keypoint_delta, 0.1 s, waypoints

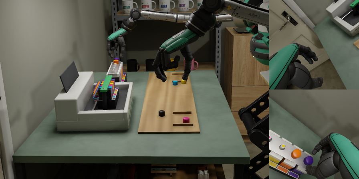R -108 385 1846, 1 100 -1, -100 1 6, 20, tips 15 21 125, 15 68 126, 7 44 66, -10 42 58, -22 41 53. L 98 281 1031, 0 100 0, 100 0 -9, 43, tips 15 -18 125, 24 -76 125, 6 -76 125, -10 -40 66, -21 -39 59. Base. Camera 528, -1 29 96, 100 4 0

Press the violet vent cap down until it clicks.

R521496499495501502504501501t500503500i500501500m499500506r500498505l501498505 L500499499495500502504500501t500500500i499500500m500499500r500500500l500500500 B501500500
